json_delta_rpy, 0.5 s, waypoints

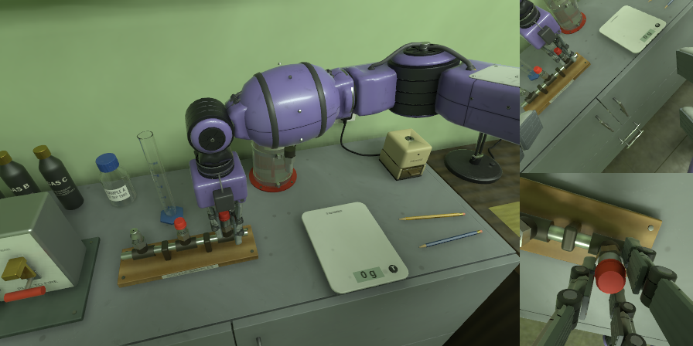R 626 -161 954, 0 -1 -100, -66 -75 1, 21. L 385 120 1203, 22 -75 -63, -98 -18 -13, 128. Camera 334 137 1456, 42 -62 -66, -84 -54 -3

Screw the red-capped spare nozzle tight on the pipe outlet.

{"right": {"position": {"x": 13.5, "y": 3.9, "z": -0.2}, "rotation": {"roll": 0.5, "pitch": -0.2, "yaw": -64.9}, "grip": 0.00}, "left": {"position": {"x": -0.2, "y": 0.1, "z": -0.3}}}
